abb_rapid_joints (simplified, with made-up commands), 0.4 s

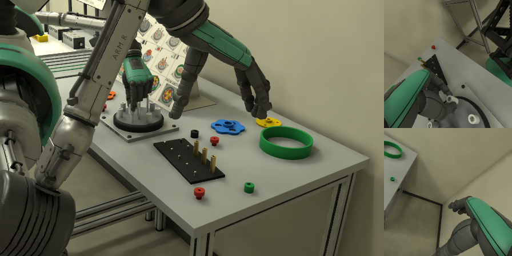R joints 20 81 45 116 91 -111 21, 342 -415 1213, 0 0 -100, 100 0 0, 96, tips 15 -12 123, 21 106 124, 4 106 125, -13 107 122, -28 104 102. L joints 80 89 -75 118 120 -67 -61, 379 273 940, -1 0 -100, -12 99 0, 4, tips 16 -33 125, 17 -58 126, 7 -45 63, -10 -43 56, -22 -41 51. Torso joints 236. Base. Camera 88 -1000 1469, 32 85 -41, 94 -32 7
T_ROB_R: MoveAbsJ [20.1,81.3,44.7,115.9,91.5,-111.3,21.2], v10, fine, tool0;
T_ROB_R: g_MoveTo 96.0;
T_ROB_R: Set_thumb [14.9,-12.0,123.1];
T_ROB_R: Set_index [21.1,105.6,124.2];
T_ROB_R: Set_middle [3.9,106.3,125.3];
T_ROB_R: Set_ring [-12.5,106.7,121.6];
T_ROB_R: Set_little [-28.2,104.3,102.2];
T_ROB_L: MoveAbsJ [79.9,89.0,-75.2,118.4,120.0,-67.4,-60.6], v10, fine, tool0;
T_ROB_L: g_MoveTo 3.6;
T_ROB_L: Set_thumb [16.5,-32.8,124.6];
T_ROB_L: Set_index [16.6,-58.2,125.8];
T_ROB_L: Set_middle [6.8,-44.6,63.0];
T_ROB_L: Set_ring [-10.3,-42.9,55.9];
T_ROB_L: Set_little [-21.8,-41.4,51.1];
Set_torso [236.1];
Set_base [0.0,0.0,0.0];

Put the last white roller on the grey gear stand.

T_ROB_L: MoveAbsJ [79.1,88.7,-75.7,118.0,119.5,-66.4,-61.1], v20, fine, tool0;
T_ROB_L: g_MoveTo 0.0;
T_ROB_L: Set_thumb [18.1,-44.9,121.3];
T_ROB_L: Set_index [18.1,-46.0,121.7];
T_ROB_L: Set_ring [-10.6,-42.4,56.1];
T_ROB_L: Set_little [-21.4,-41.4,51.1];
Set_base [0.1,-0.2,0.0];
